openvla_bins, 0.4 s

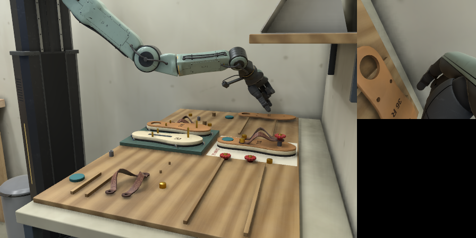R 376 -57 1320, 55 83 2, 33 -24 91, 54, tips 20 6 149, 19 106 150, 8 52 89, -13 49 79. Base. Camera 343, 0 -97 -25

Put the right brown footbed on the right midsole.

128 139 128 128 130 130 120 128 128 128 128 128 128 128 128 128 128 128 128 128 128 128
